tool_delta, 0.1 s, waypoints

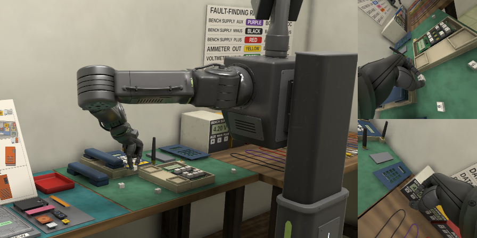R 220 359 1794, -1 100 0, -81 -1 59, 12, tips 13 22 105, 13 57 106, 6 36 62, -8 34 56, -18 33 50. L -122 466 1452, 0 100 0, -51 0 -86, 5, tips 13 -26 105, 13 -52 106, 5 -37 59, -8 -34 53, -18 -33 48. Base. Camera 526, 1 21 98, 100 -5 0

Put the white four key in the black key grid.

R500500500500499501499t500501500i500499500m500500500r500500500l500500500 L554451489500500513495t501492498i501508498m500500498r500500499l501500499 B500500500
